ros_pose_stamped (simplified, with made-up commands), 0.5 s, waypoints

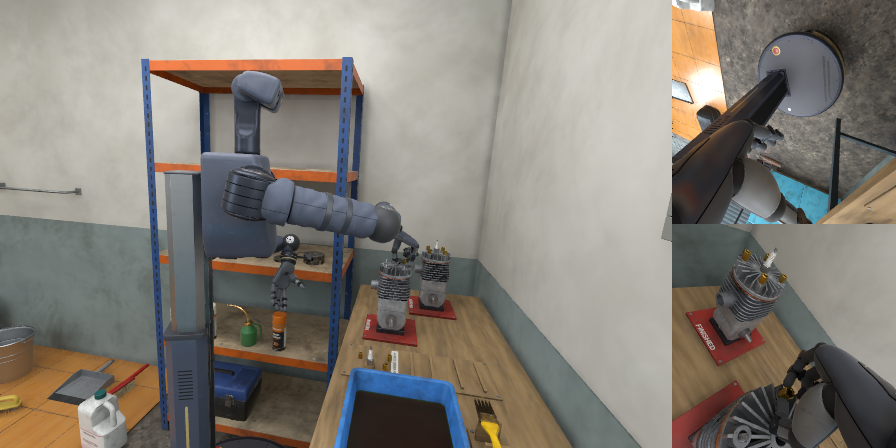R 602 114 253, 0 0 -100, 100 6 0, 6, tips 18 32 106, 18 63 107, 6 43 64, -9 41 57, -22 42 52. L 199 150 119, 26 -88 -40, 57 -20 80, 96, tips 15 12 123, 21 -106 124, 4 -106 125, -13 -107 122, -28 -104 102. Base. Camera 116 -969 602, 20 96 -18, 98 -19 5
right_pose: {position: {x: 0.6019, y: 0.1143, z: 0.2531}, orientation: {x: 0.686, y: 0.728, z: -0.003, w: 0.000}}
right_gripper: {position: 0.0063}
right_thumb: {thumb_x: 0.0177, thumb_y: 0.0317, thumb_z: 0.1062}
right_index: {index_x: 0.0181, index_y: 0.0626, index_z: 0.1071}
right_middle: {middle_x: 0.0063, middle_y: 0.0433, middle_z: 0.0643}
right_ring: {ring_x: -0.0093, ring_y: 0.0406, ring_z: 0.0568}
right_little: {little_x: -0.0221, little_y: 0.0417, little_z: 0.0519}
left_pose: {position: {x: 0.1988, y: 0.1497, z: 0.1193}, orientation: {x: 0.772, y: 0.326, z: -0.061, w: 0.543}}
left_gripper: {position: 0.0960}
left_thumb: {thumb_x: 0.0151, thumb_y: 0.0120, thumb_z: 0.1231}
left_index: {index_x: 0.0211, index_y: -0.1057, index_z: 0.1242}
left_middle: {middle_x: 0.0040, middle_y: -0.1062, middle_z: 0.1253}
left_ring: {ring_x: -0.0125, ring_y: -0.1069, ring_z: 0.1216}
left_little: {little_x: -0.0281, little_y: -0.1044, little_z: 0.1022}
base: {forward: 0.0000, left: 0.0000, turn_left: 0.000}

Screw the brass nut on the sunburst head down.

right_pose: {position: {x: 0.6028, y: 0.1147, z: 0.2540}, orientation: {x: 0.301, y: 0.954, z: -0.002, w: -0.003}}
right_gripper: {position: 0.0086}
right_thumb: {thumb_x: 0.0173, thumb_y: 0.0299, thumb_z: 0.1059}
right_index: {index_x: 0.0181, index_y: 0.0638, index_z: 0.1077}
right_middle: {middle_x: 0.0063, middle_y: 0.0431, middle_z: 0.0739}
right_ring: {ring_x: -0.0103, ring_y: 0.0406, ring_z: 0.0618}
right_little: {little_x: -0.0208, little_y: 0.0381, little_z: 0.0567}
left_pose: {position: {x: 0.1986, y: 0.1496, z: 0.1192}, orientation: {x: 0.772, y: 0.326, z: -0.061, w: 0.542}}
